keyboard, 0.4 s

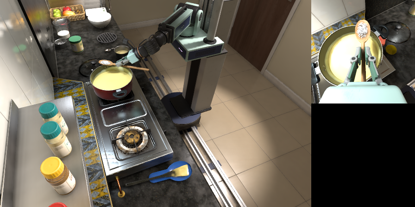R -201 724 985, -83 55 7, 12 5 99, 9. Base. Camera 996, 1 73 68, 100 -1 0

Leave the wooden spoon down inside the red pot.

> d37 f6 s36 q4 x9
